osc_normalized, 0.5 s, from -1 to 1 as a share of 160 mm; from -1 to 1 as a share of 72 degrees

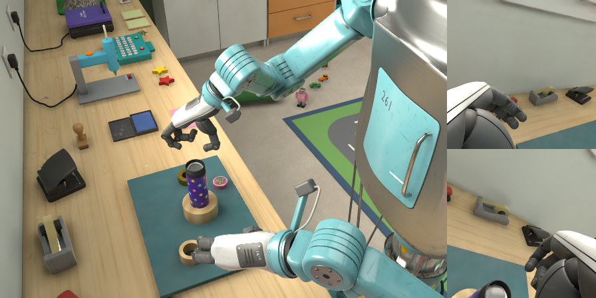R 491 -172 963, 0 1 -100, 94 -34 0, 30, tips 16 16 107, 16 78 107, 6 44 74. L 467 93 977, 6 -77 -64, -100 -8 0, 60, tips 15 -10 125, 21 -85 126, 4 -85 125. Base. Camera 523 552 1536, -11 -77 -62, -98 18 -6

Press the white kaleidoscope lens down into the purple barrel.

[0.000, 0.000, 0.000, 0.000, 0.000, 0.000, 0.29, 0.287, 0.504, -0.190, 0.058, 0.378, -0.049, -0.009, 0.649, 0.208, 0.000, 0.000, 0.000, 0.000, 0.000, 0.000, -0.26, 0.000, 0.000, 0.000, 0.000, 0.000, 0.000, 0.000, 0.000, 0.000, 0.000, 0.000, 0.000]
